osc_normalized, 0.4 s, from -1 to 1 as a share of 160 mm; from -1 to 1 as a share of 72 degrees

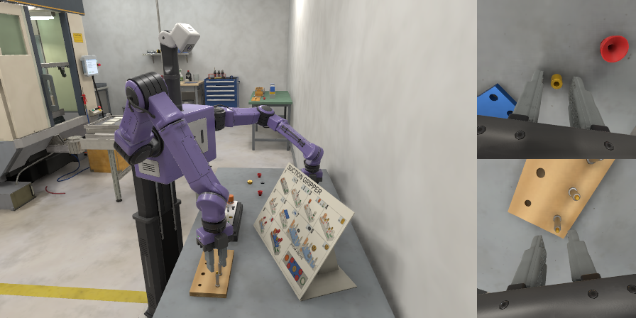R 451 -326 103, 0 0 -100, 44 90 0, 29. L 500 416 19, -1 0 -100, 91 41 0, 34. Base. Camera 887 -926 689, -48 81 -34, 86 50 -2

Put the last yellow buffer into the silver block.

[0.000, 0.000, 0.000, 0.000, 0.000, 0.000, 0.37, -0.002, 0.000, 0.022, -0.003, 0.000, 0.000, 1.00, 0.000, 0.000, 0.000]
